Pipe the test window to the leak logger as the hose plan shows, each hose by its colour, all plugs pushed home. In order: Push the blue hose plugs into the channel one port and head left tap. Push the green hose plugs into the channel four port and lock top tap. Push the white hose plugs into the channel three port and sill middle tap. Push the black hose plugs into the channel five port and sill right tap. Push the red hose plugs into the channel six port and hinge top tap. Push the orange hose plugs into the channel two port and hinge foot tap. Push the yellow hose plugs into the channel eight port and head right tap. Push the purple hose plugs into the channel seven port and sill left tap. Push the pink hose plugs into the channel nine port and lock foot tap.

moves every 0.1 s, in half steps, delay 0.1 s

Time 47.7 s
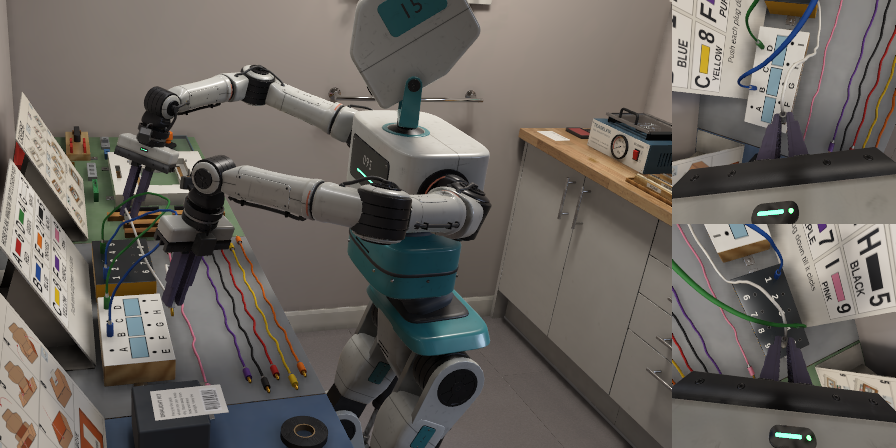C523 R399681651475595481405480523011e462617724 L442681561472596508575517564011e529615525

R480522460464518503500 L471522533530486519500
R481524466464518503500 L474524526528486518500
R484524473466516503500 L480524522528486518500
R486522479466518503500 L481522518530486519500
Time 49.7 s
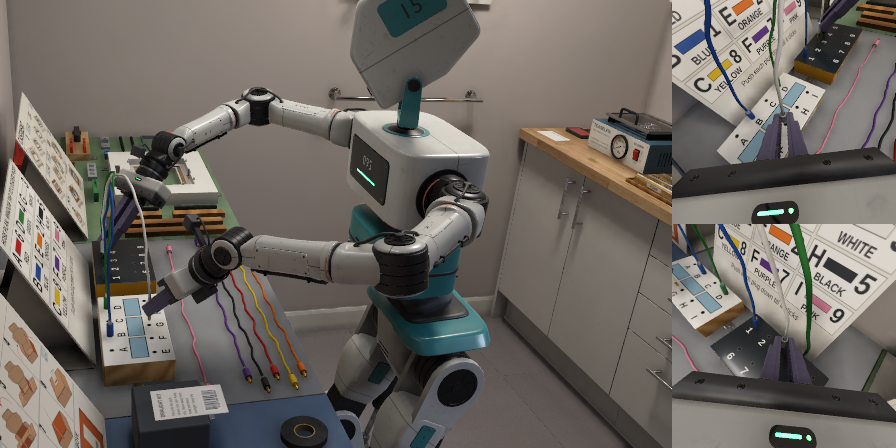C523 R391692636460570441417500556011e464632734 L430693572440571537553500585011e538632517

hold
hold
R500504502 L498504500
R500508502502500500500 L498508500
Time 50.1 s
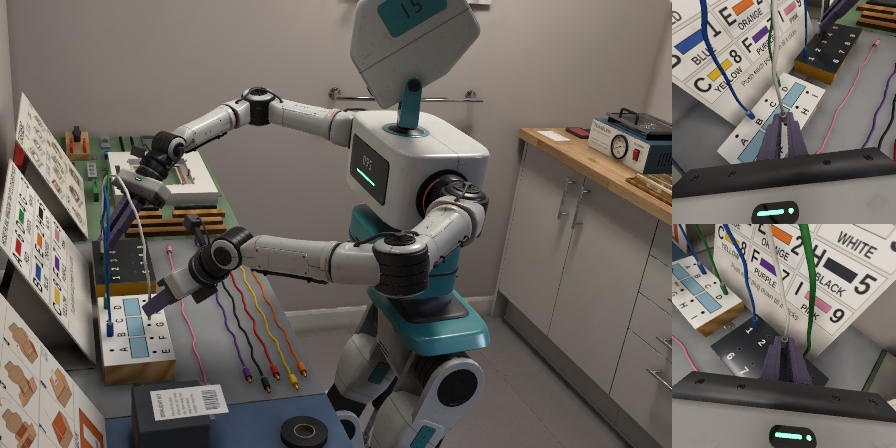C523 R391692636460570441417500556011e464632734 L430693572440571537553500585011e538632517

R500514502 L500514500
R500520500 L500518498
R500526502502502498500 L502524498500500498500
R500528504504502498500 L502528500498500496500
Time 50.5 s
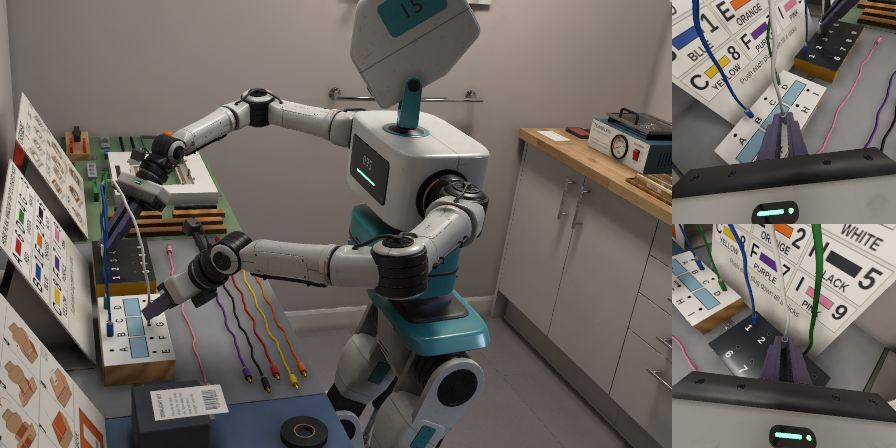C523 R391695636460571442417500556011e464633734 L430695572440571537553500585011e538633517

R501534506506500497500 L504530498
R503534506506500495500 L503530494497498492500
R503530506 L503528494
hold
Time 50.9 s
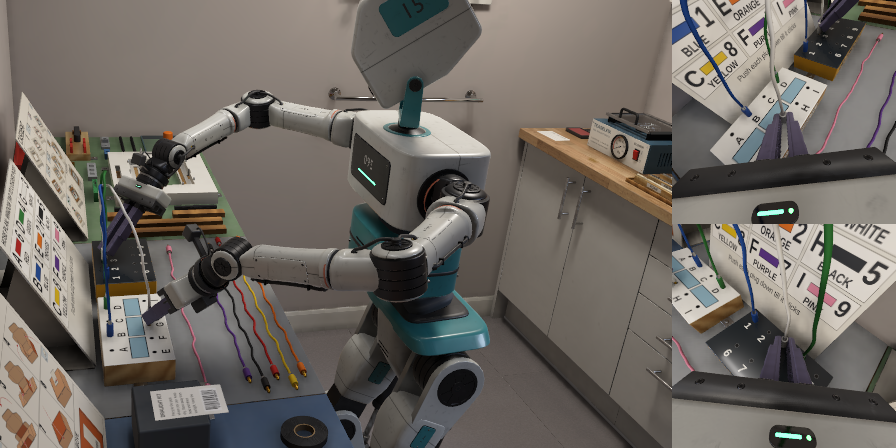C523 R391697637459571442418499557011e464634733 L430698573440571537553500585011e537634518

L503524494495500494500
hold
hold
R503542506509500493500 L505538494495500492500
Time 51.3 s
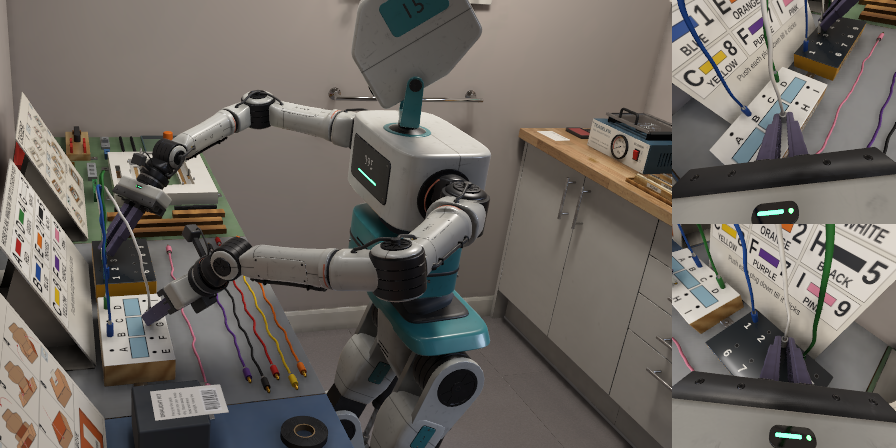C523 R391697637459570442418499557011e464634733 L430698573440571537553500585011e537635518

R503554508 L505552494495500490500
R505566510511500491500 L507564491495500486500
R505574510513500487500 L509574491492498483500
R507570511515500487500 L511574491
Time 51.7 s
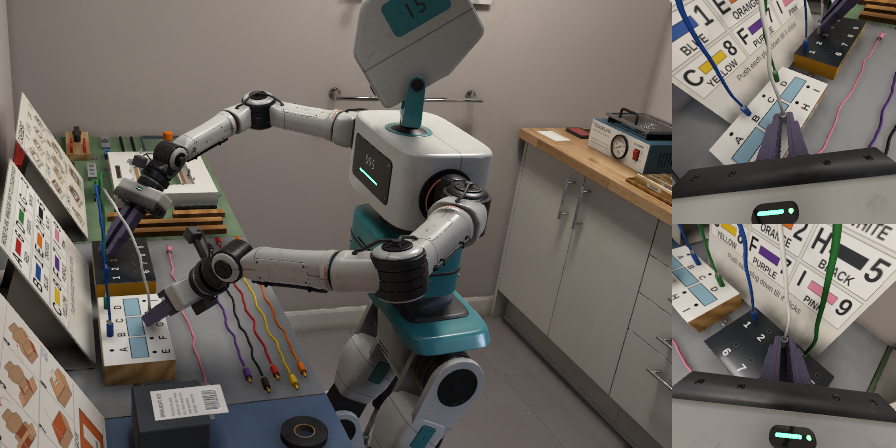C523 R391698637459570442418499557012e463635733 L430699573439570537553501585011e537635518

R507572511 L511570491492500483500
R507574511
hold
hold
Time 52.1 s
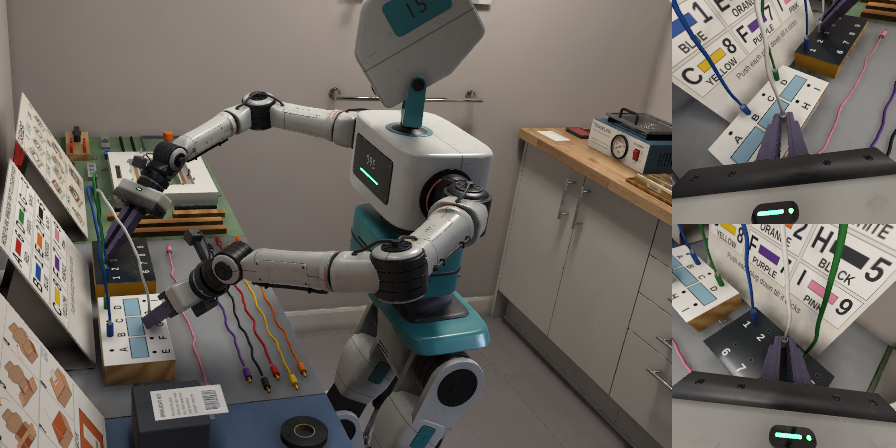C523 R391698637459570442418499557011e463635732 L430700573439570536553502585011e537636518

hold
hold
hold
hold
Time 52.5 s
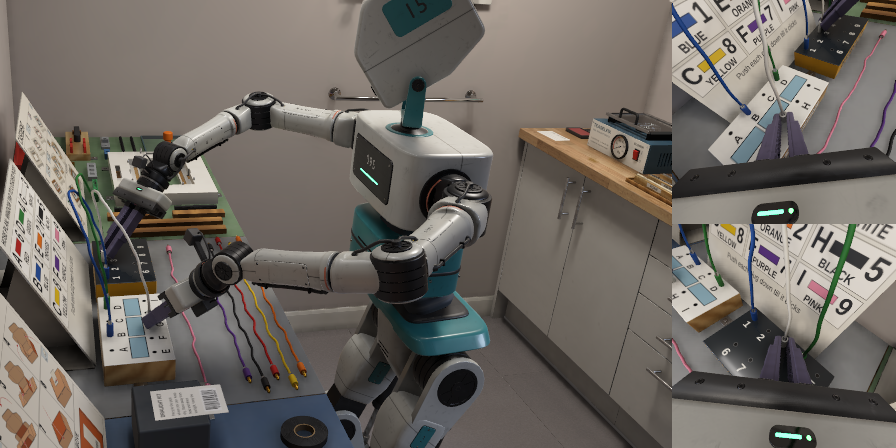C523 R391698637459570442418499557011e463635732 L430700573439570537553502585011e537636518

hold
R505552508511500489500 L507550493495500486500
R503530506507500491500 L506530495497500490500
R502518504505500494500 L504518496499500492500
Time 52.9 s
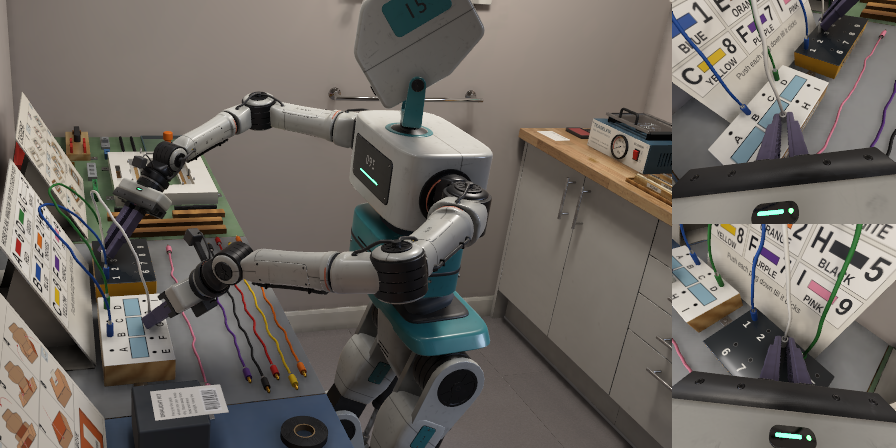C523 R391698637459570442418499557011e463635733 L430700573439570537553502585011e537636518

R500508502504500496500 L502506498499500494500
R500502502502500498500 L502500498500500496500
R500496502 L500496498500500498500
R500496500500500500500
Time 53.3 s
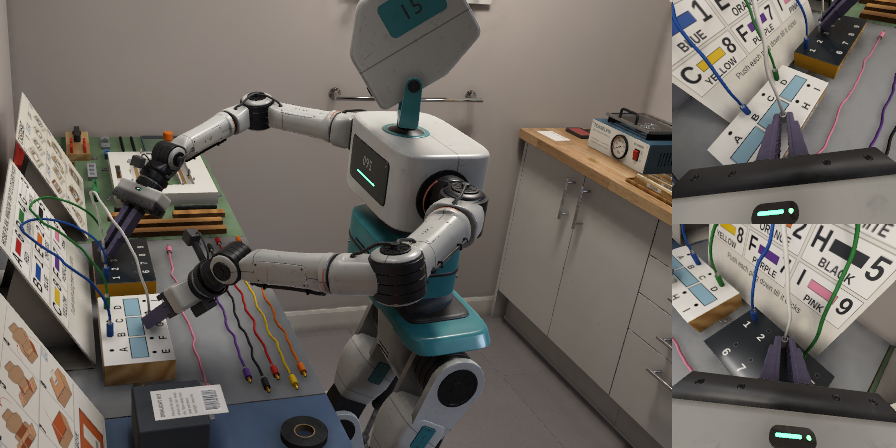C523 R391698637460571442418500557011e464635734 L430700572440570538553500585011e538636517

hold
hold
hold
hold
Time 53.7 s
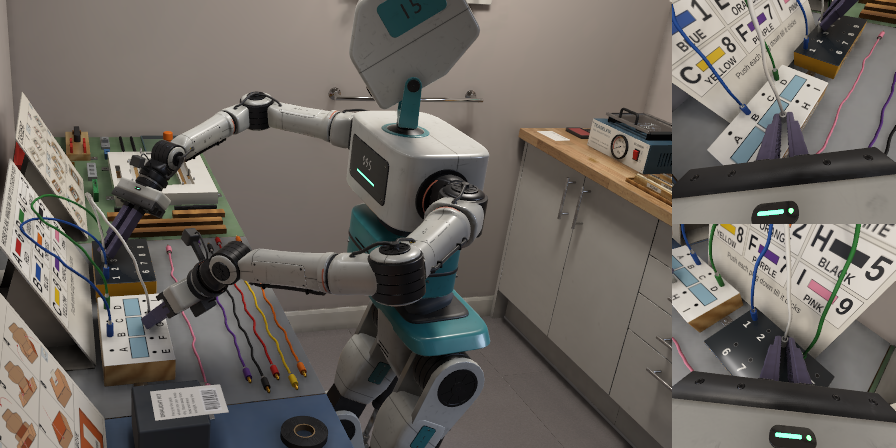C523 R391698637460571442418500557011e464635733 L430700572440571538553500585011e538636517

hold
hold
hold
hold
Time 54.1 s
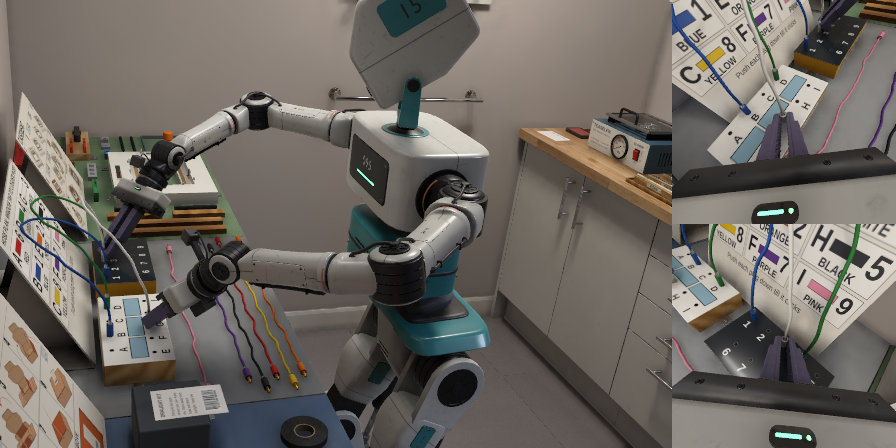C523 R391698637460571442418500557011e464635733 L430700572440571538553500585011e538636517

hold
hold
R500496500500500502510 L500496498500498502510
R500496500500500502509 L500496498500498502509
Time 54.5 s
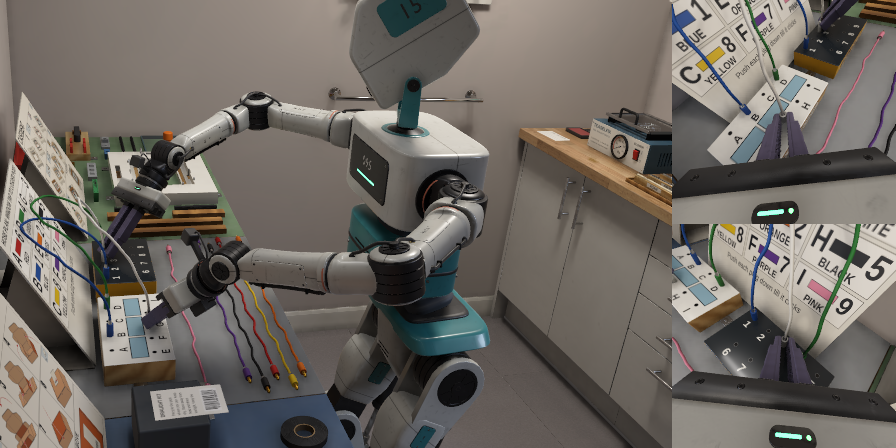C523 R391698637460571442418500557011e464635733 L430700572440571538553500585011e537636517

hold
hold
hold
L502504502
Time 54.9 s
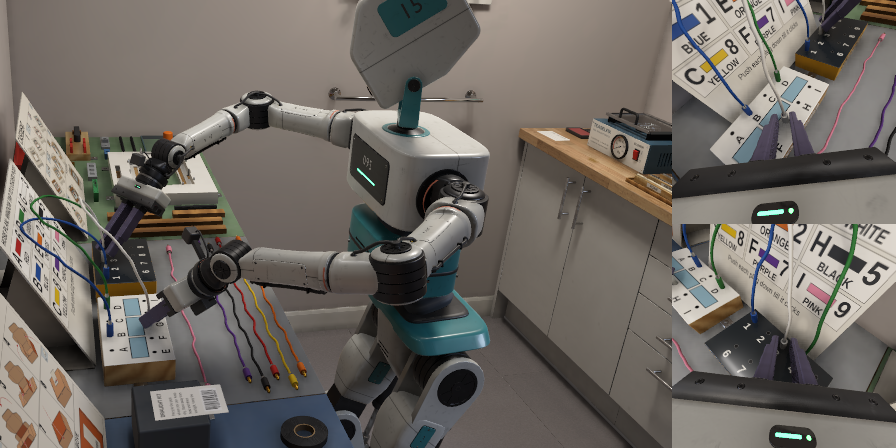C523 R391697636460571442418499557020e464634733 L430699572439570537552500585020e538635517

hold
R507496507502500498500 L506496497498502498500
R511486515506498497500 L513486493495502494500
R514476519516492499500e500472500 L517480490487506489500e494468505
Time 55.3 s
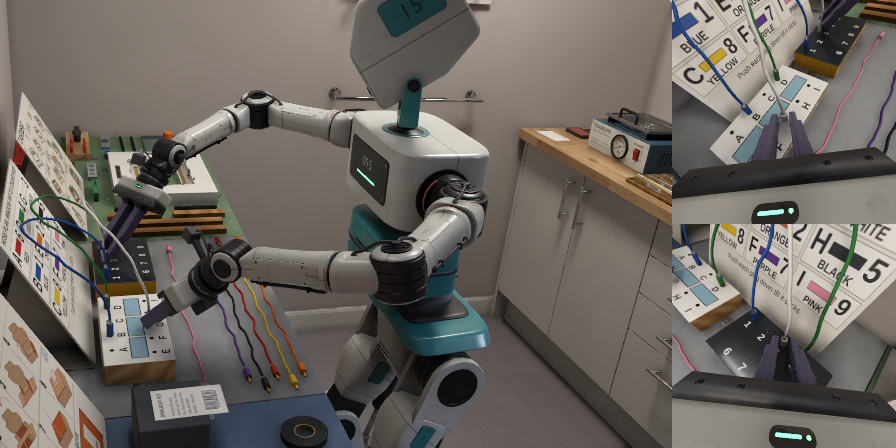C523 R392697638460572443418499557020e464634734 L431698572440571537553500585020e538635517

R516474521528486496500 L519478488477510484500
R518470525536484495500 L521476486472512478500
R521466528538484495500 L527474484472512476500
R525462532536484493500 L533470483472512478500
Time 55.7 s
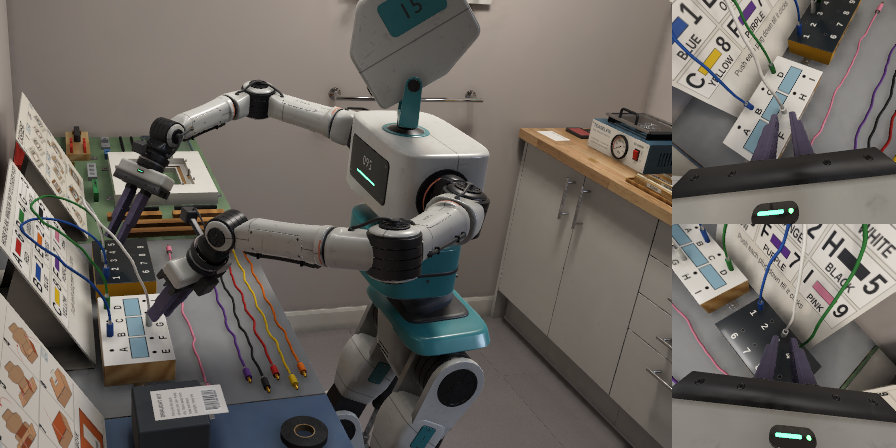C523 R395690643467584456412490547020e464627732 L435693569453584528560507580020e535627519

R529458538536486493500 L538468479472512478500
R536456545536484495500 L548470476472512476500
R545456552536484495500 L556472473472512476500
R553460558536484495500 L562478473472512478500
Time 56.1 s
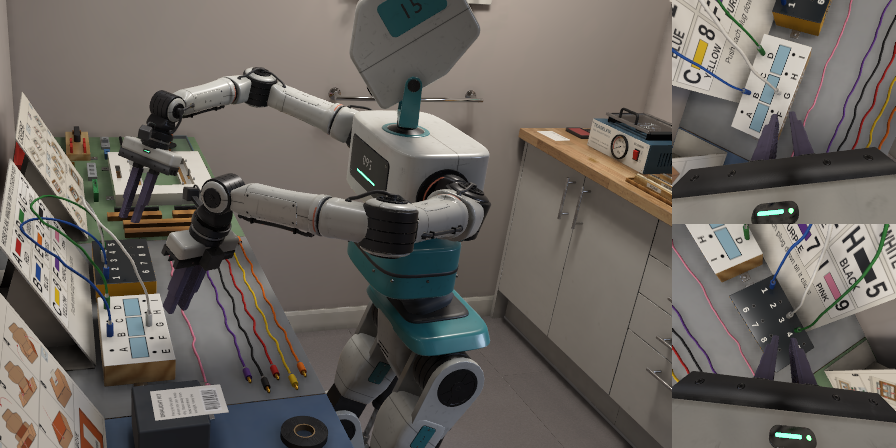C523 R402681652475594476407483532020e463618729 L445686564470595512568512572020e532618522

R560466561536484495500 L570484470472512478500
R568480564536484493500e515466509 L573490468472510478500
R572496564538484493500 L575498465472510476500
R574512562538486495500 L575506467472512476500
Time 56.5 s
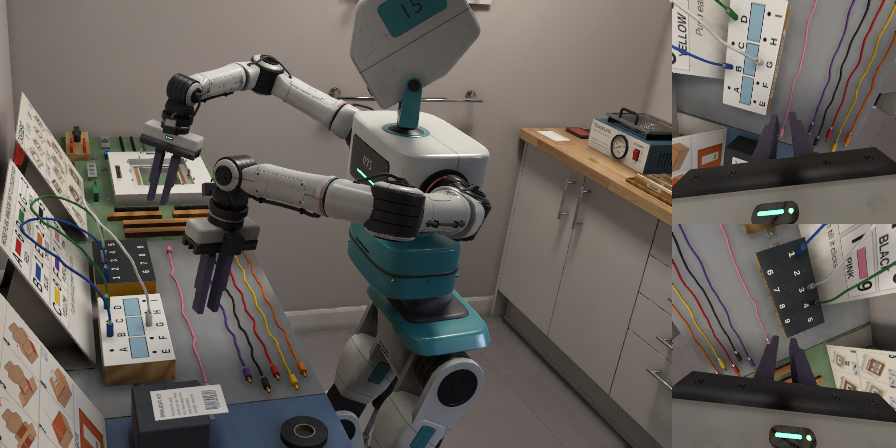C523 R416675665480598499403480515020e467610731 L460683557486599493576515563020e534612523

R573526558536486495500 L574514469474512476500e505478506
R569538552536484493500 L570520472472512476500e497484508
R562546545536484493500 L564524476472512478500e487494511
R553552534536486493500 L554532479472512478500
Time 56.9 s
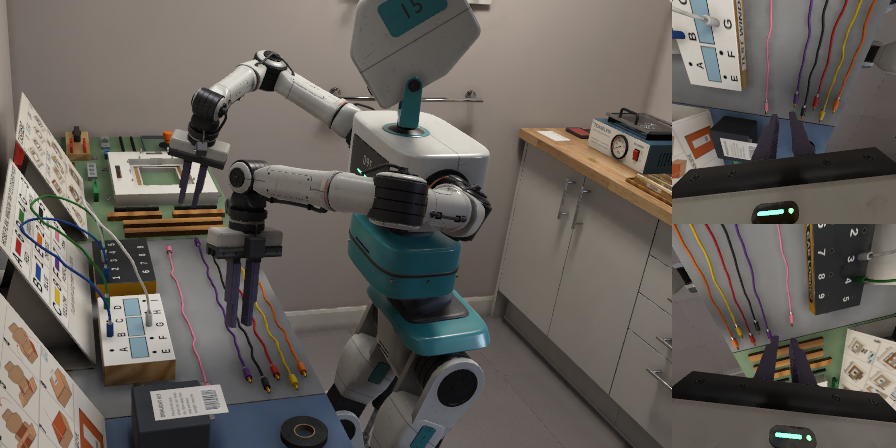C523 R432681678482595524402482498020e468608733 L476686551501596473584514552020e535608524

R542552526536484493500 L545534482472512476500
R534552521536484493500 L537538487472510476500
R525550516536484495500 L527538490472510478500
R517544511536484495500 L519536492474512478500
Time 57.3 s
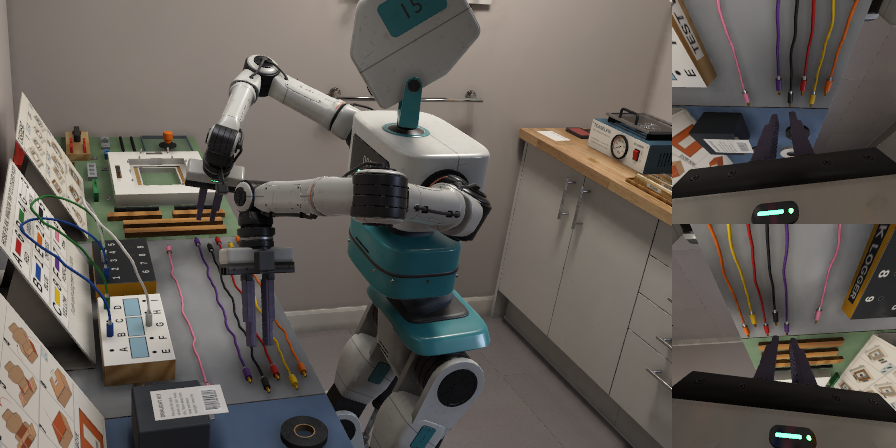C523 R440692683482586547402489482020e464610724 L485694547514587453590509542020e528609529

R513540507536486495500 L514532497474512478500
R508536503530488495500 L508530499476510480500
R504532502524488496500 L502526500481508484500
R502520502514492497500 L500516500489506491500
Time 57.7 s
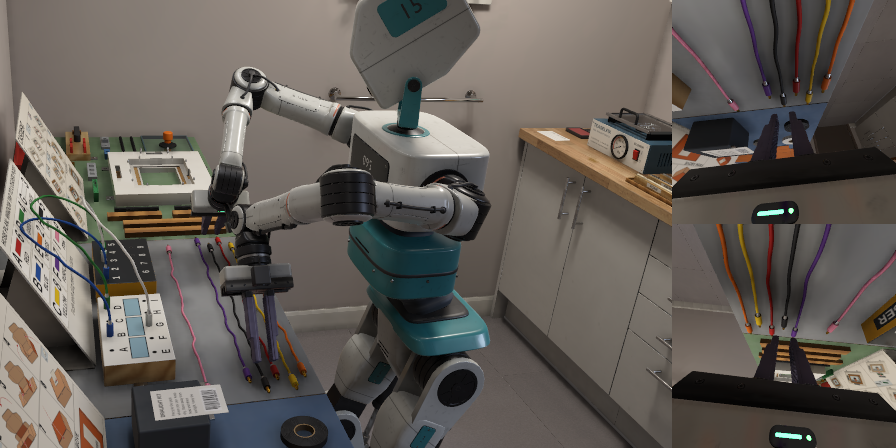C523 R443700685478573565404498470020e459615709 L488701547522574436594501534020e516613538

Re499500484 L500506500
R500500500500500500500
R500500498
R500502500 L500502500
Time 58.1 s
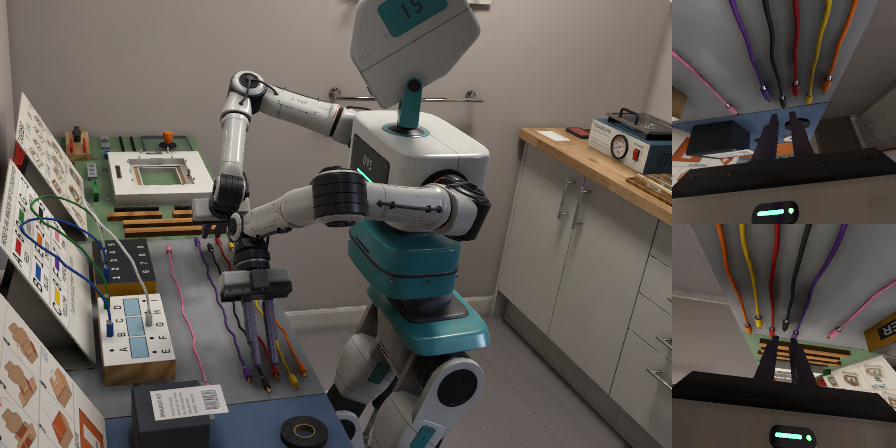C523 R443702685477570567405500468020e458617704 L488702546523571433595500532020e513615541

R500516500 L502516498498498500500
R502534502500502500500 L506534497
R500542502 L504544498500498500500
R500540500500502500500 L502540498
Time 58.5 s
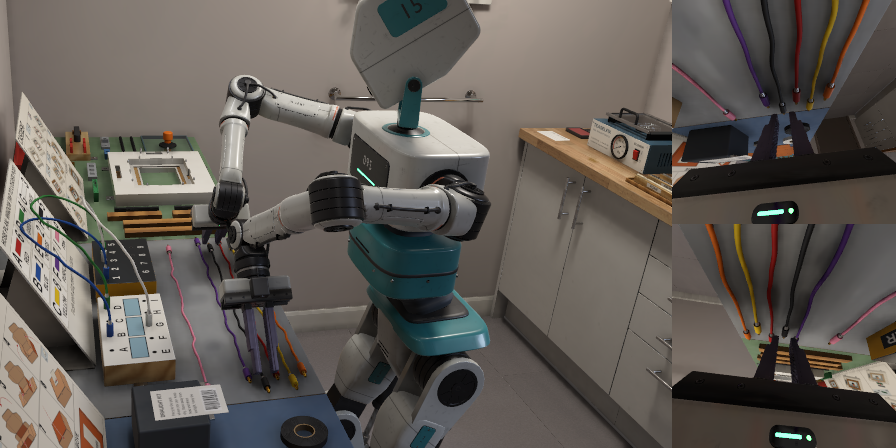C523 R443707685478570568405500469020e458619703 L489707546523570433595500533020e512618542

R500526500 L500526500
R500510500
hold
R500504500498500498480 L500504500500500500480
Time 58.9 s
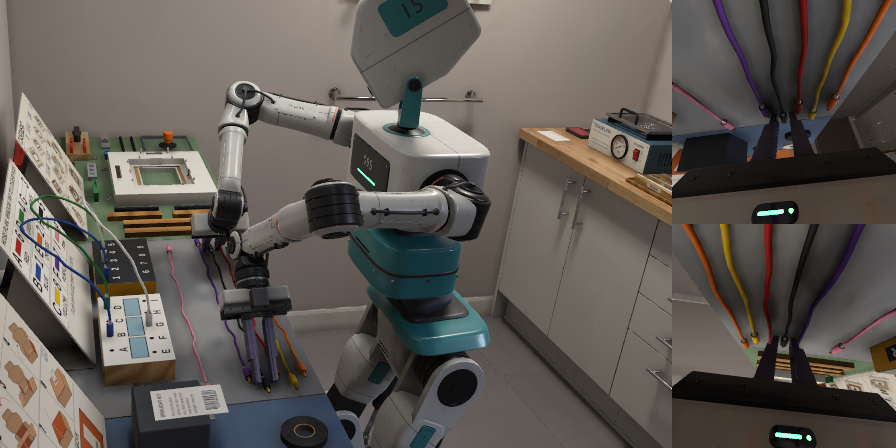C523 R443711685478570568405500470020e457622702 L489711546523570433594500533020e511621542

hold
hold
hold
hold
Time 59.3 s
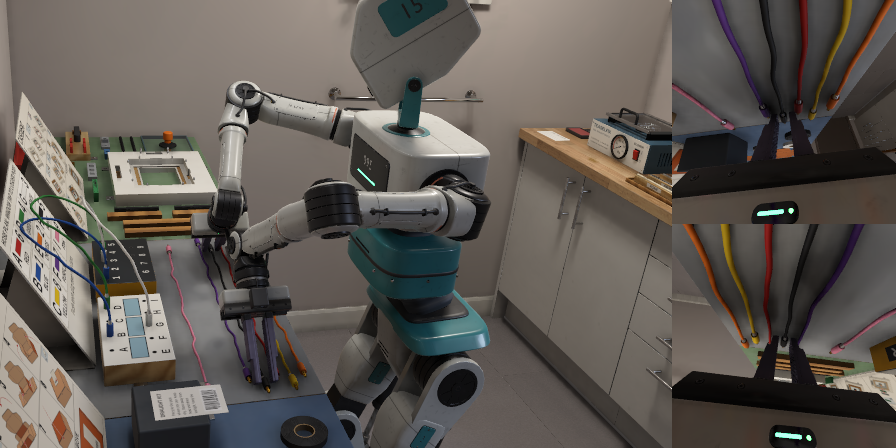C523 R443711685478571567405500470014e457622702 L489711546524570433594500533013e511621542

R500504502500500500500
hold
hold
R498494500 L498492500502500502500
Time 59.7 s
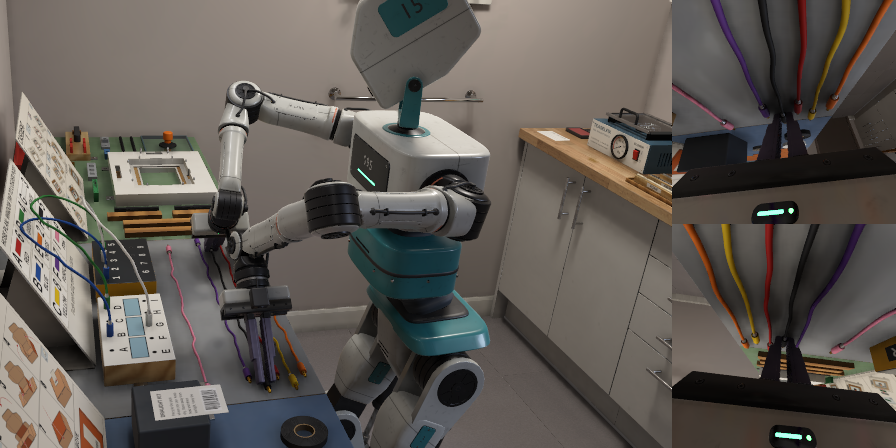C523 R443711685478571567405500470010e457622702 L489711546524570433594500533010e511621542

R498482500496502500500 L498480500504498504500
R496470500482508504500 L496468502511492513500
R496466500470512505500 L494462505518486523500
R492462499466514505500 L493458507522482526500e552460455
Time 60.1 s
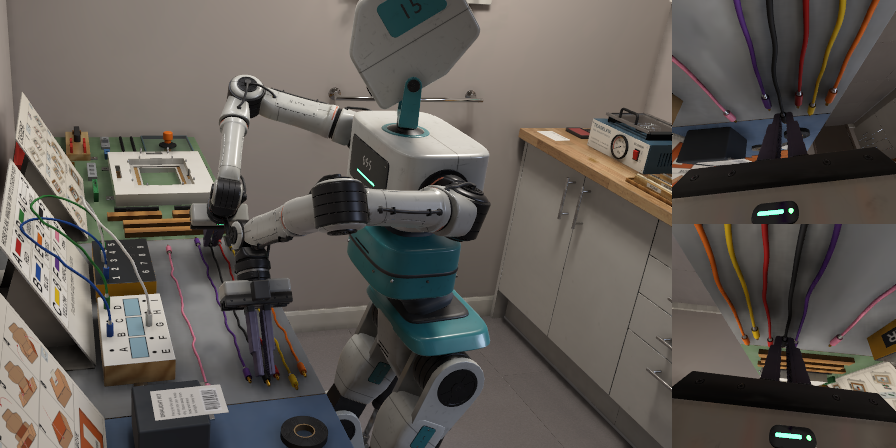C523 R442707685480576562404496473010e458619707 L488706546521576438593505537010e514618539

R488458497466516505500 L487458509524482526500
R481454494466516505500 L481456514524482524500
R475452490466516505500e528480564 L473452518522482524500
R465452489466516505500e529480558 L464450525522484526500
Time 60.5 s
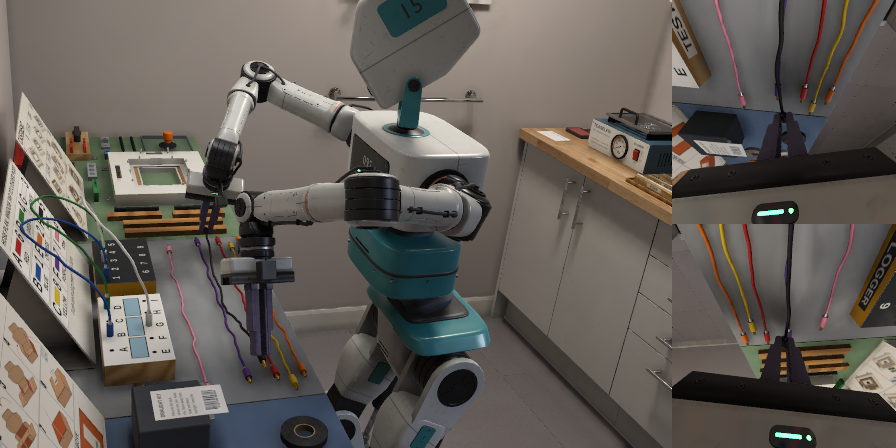C523 R439697684483589542402487487010e463614724 L485697549512589455585514551010e525611530

R457452486466514505500e526490550 L456452530522484526500
R448454480466514505500 L447456537522482526500
R438458477466516505500 L440462543524482526500
R430464476466516505500 L434468546524484526500
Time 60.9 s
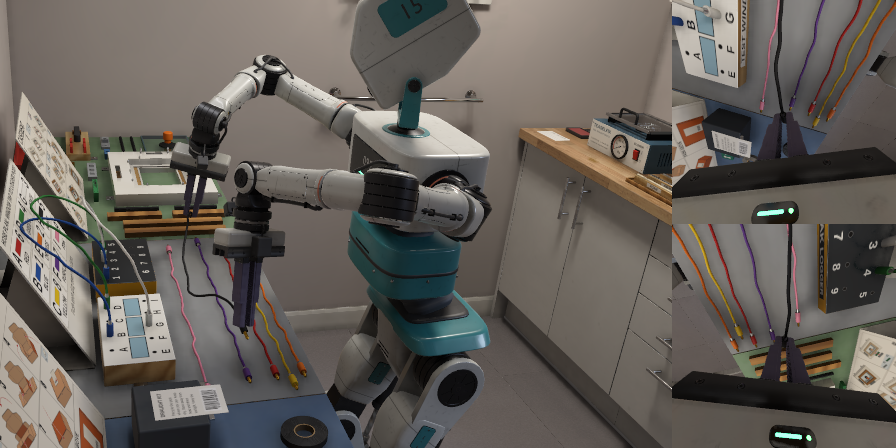C523 R429687680483597519402482503010e468611735 L474686556498596472573520565010e531608527

R427472472466514507500 L428474548522484526500
R425480468466516507500 L424482549523482528500
R423488467464516507500 L424490549523482528500e489502507
R425496466464514507500 L426498547523484528500
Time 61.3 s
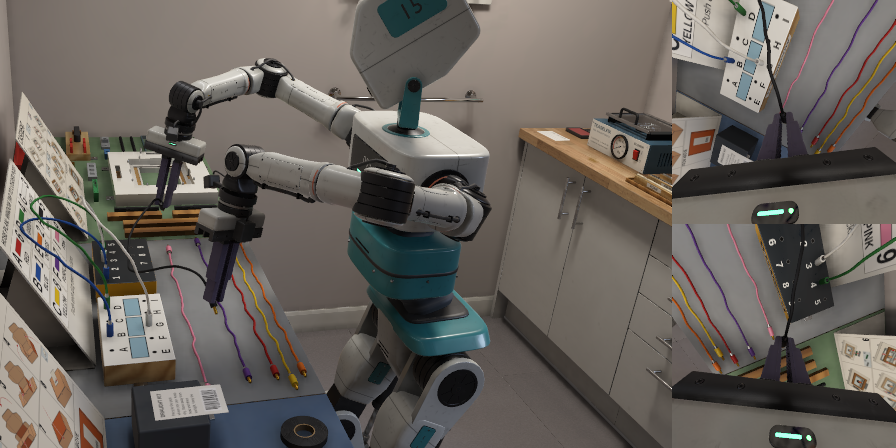C523 R413681674481598496404482520010e469614738 L458681567481597488560521577010e530608528

R429502466466514507500 L428502546525484528500
R435510468466516507500 L433510542525484528500
R441516467464516507500 L437514538522484526500
R449520470464516507500e501528512 L445518533522484526500
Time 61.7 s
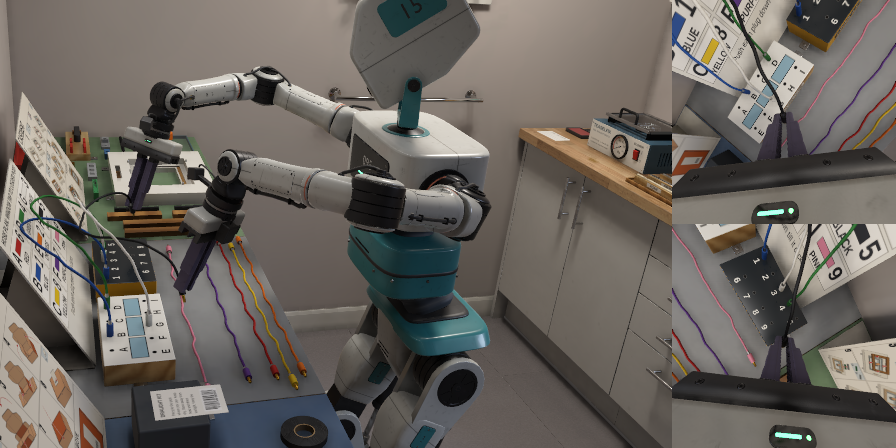C523 R398682666475593474408485535010e468619737 L443682576463593501545517588010e527611529

R456522474464516507500e503526514 L450522526525482528500
R464524475464514507500 L457524518525482528500
R472524478466514507500 L463524515523484528500
R478524482466516505500 L471524513523484528500
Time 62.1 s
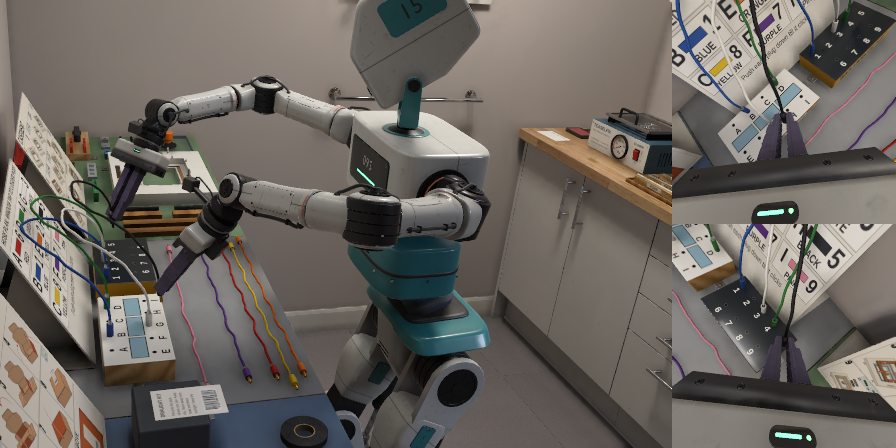C523 R388687660467582454413492549010e468626740 L432687582444582510530509595010e526618527

R484522483466514505500 L477524510522484524500
R487520487478510504500 L481522508516490517500
R491518487 L482518506
R495512490498500500500 L490512501500498502500
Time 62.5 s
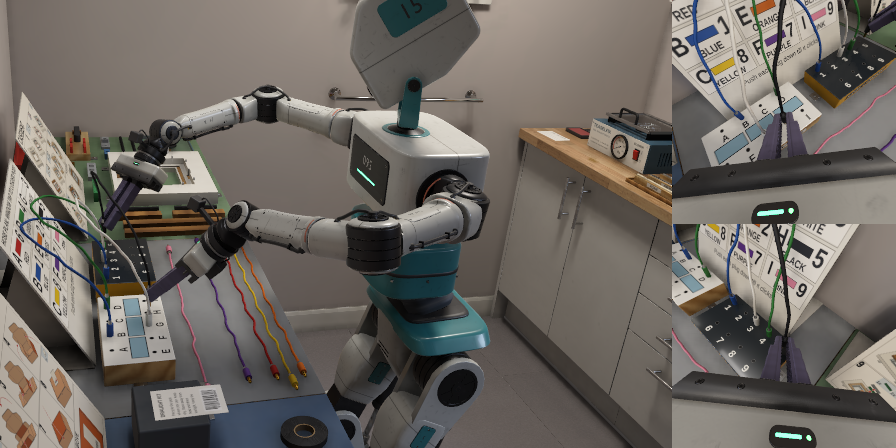C523 R385692657460571442418500557010e470632744 L427692584431571515521500598010e528627524

L496504500
hold
hold
hold
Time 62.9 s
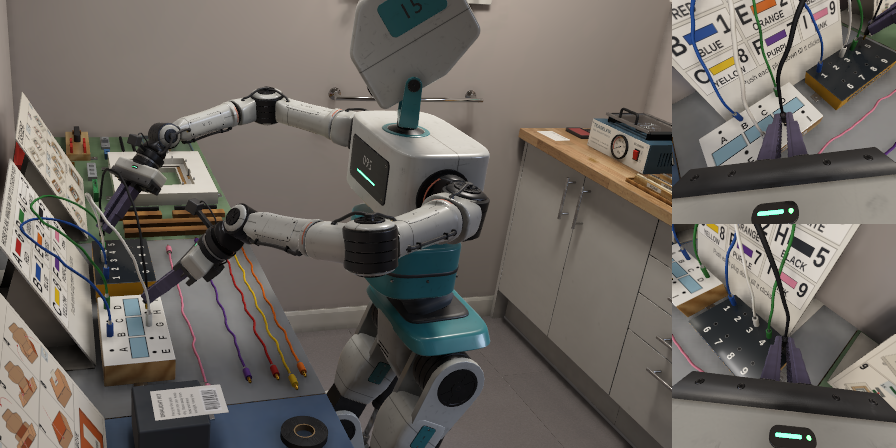C523 R385693656460571442418500557010e469633743 L426693584431571514520500598010e526628525

hold
hold
hold
hold
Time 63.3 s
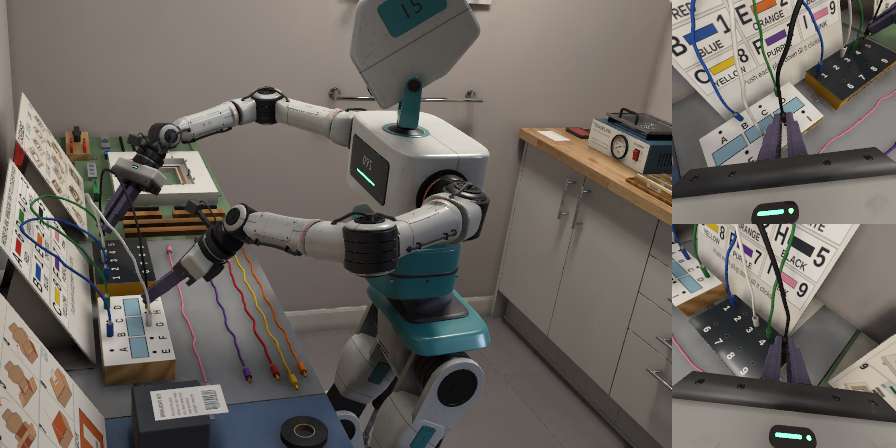C523 R385693656460571442418500557010e469633743 L426693584431571514520500598010e526628525

hold
hold
hold
hold
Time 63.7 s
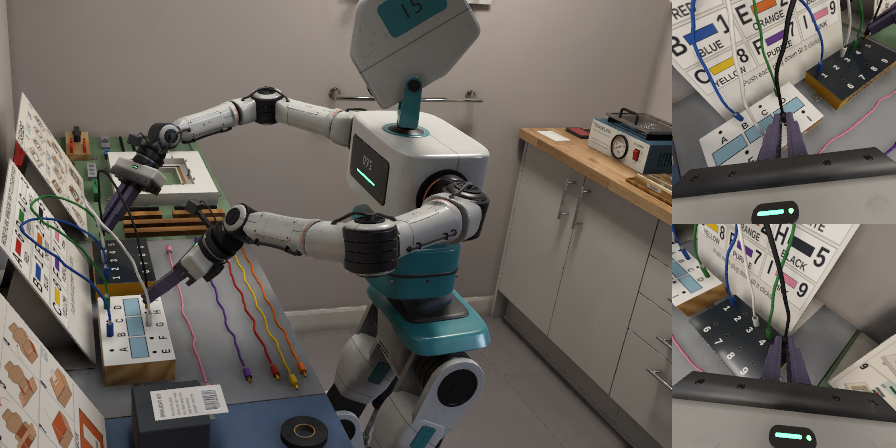C523 R385693656460571442418500557010e469633743 L426693584431571514520500598010e527628525

hold
R498504500 L500504500
R498508502 L500508500
R500514502 L500514500
R500518502 L500518500
R500524502502500500500 L502524500500502498500e494504505
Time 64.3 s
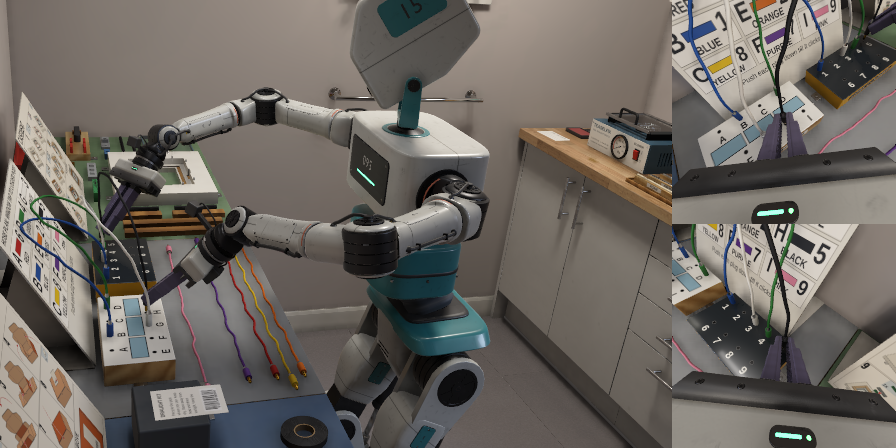C523 R384694657460571442418500557010e469634743 L426695584431571514520500598010e526629525

R502526502504500500500 L504528498500502496500
R502530504506502497500 L504530498499500494500
R502532504506500495500 L504534498499498492500
R502526504506500495500 L506528497
